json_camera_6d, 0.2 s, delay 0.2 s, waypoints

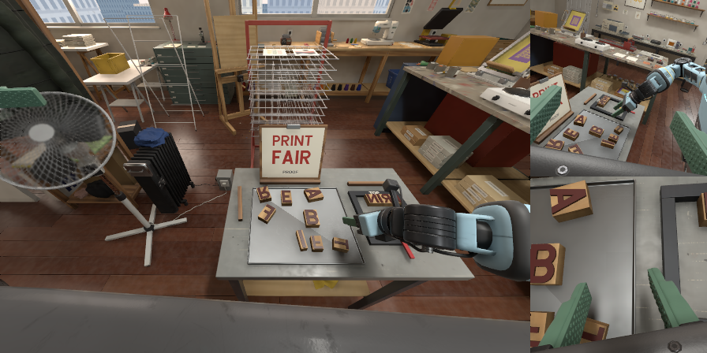R 274 125 527, -12 16 98, 98 -16 14, 58. L -277 -58 180, 95 -17 26, 30 68 -67, 110. Base. Camera 543, 0 -71 -71
{"right": {"position": [0.274, 0.125, 0.527], "rotation": [-0.178, -0.974, 0.142, 0.977, -0.158, 0.141], "gripper": 0.058}, "left": {"position": [-0.277, -0.058, 0.180], "rotation": [0.068, -0.712, -0.699, 0.302, 0.682, -0.666], "gripper": 0.110}, "base": [0.000, 0.000, 0.000]}

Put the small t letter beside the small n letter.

{"right": {"position": [0.255, 0.140, 0.516], "rotation": [-0.038, -0.987, 0.156, 0.999, -0.036, 0.019], "gripper": 0.058}, "left": {"position": [-0.278, -0.057, 0.181], "rotation": [0.070, -0.713, -0.698, 0.307, 0.681, -0.665], "gripper": 0.110}, "base": [0.000, 0.000, 0.000]}
